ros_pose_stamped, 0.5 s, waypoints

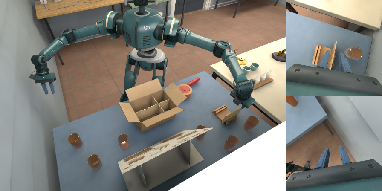R 577 -460 131, 35 15 -93, 39 -92 -1, 32. L 345 695 141, -33 29 -90, 67 74 -1, 30. Base. Camera 1081 359 891, -63 -22 -74, -31 95 -2
right_pose: {position: {x: 0.5771, y: -0.4599, z: 0.1314}, orientation: {x: -0.961, y: -0.196, z: -0.188, w: 0.042}}
right_gripper: {position: 0.0320}
left_pose: {position: {x: 0.3452, y: 0.6951, z: 0.1411}, orientation: {x: -0.353, y: -0.908, z: -0.076, w: 0.210}}
left_gripper: {position: 0.0301}
base: {forward: 0.0000, left: 0.0000, turn_left: 0.000}

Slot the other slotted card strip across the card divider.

right_pose: {position: {x: 0.5771, y: -0.4598, z: 0.1315}, orientation: {x: -0.962, y: -0.195, z: -0.189, w: 0.042}}
left_pose: {position: {x: 0.3450, y: 0.6972, z: 0.0881}, orientation: {x: -0.358, y: -0.908, z: -0.075, w: 0.204}}
left_gripper: {position: 0.0211}
base: {forward: 0.0000, left: 0.0002, turn_left: 0.000}
